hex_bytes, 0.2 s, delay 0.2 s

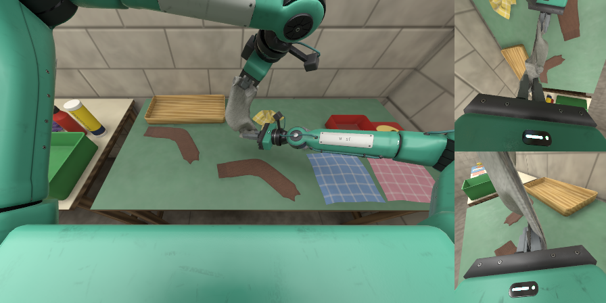R 82 500 446, -84 36 40, 43 -1 90, 4. L 56 236 410, -24 85 46, -49 30 -82, 8. Base. Head 0 54. Camera 661, 0 81 58, 100 0 0

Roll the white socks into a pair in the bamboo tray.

7FE7F97F98027F3A8FFF682C812822800800800F4E800800800800800
